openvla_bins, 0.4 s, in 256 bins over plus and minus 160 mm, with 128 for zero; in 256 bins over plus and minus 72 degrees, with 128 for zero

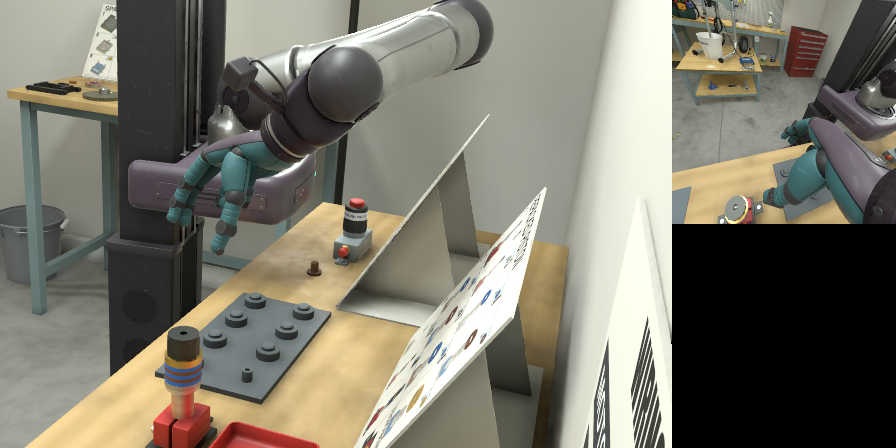R -154 3 859, -42 90 7, -58 -33 74, 80, tips 15 -1 124, 24 94 126, 6 95 125, -10 40 66, -21 39 60. Base. Camera 536, 8 -94 -34

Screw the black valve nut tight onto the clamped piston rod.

done
